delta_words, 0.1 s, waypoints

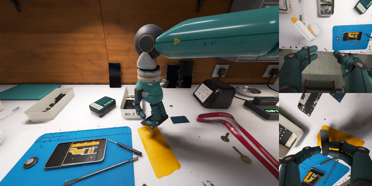R 27 247 258, 1 100 -1, 67 -2 -74, 16, tips 0 -19 130, 12 14 131, -12 14 131. L -387 3 169, 0 100 0, 100 0 2, 39, tips 0 29 145, 12 -28 146, -12 -28 147. Base. Head -1 29. Camera 1048, 0 48 88, 100 0 0

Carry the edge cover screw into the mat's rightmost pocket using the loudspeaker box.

R left 25 near 3 ccw 21 close 4t500502499i500498499m500499499 L right 1 tipright 1 close 1t500499500i500499500m500501500 B500500500 E500497
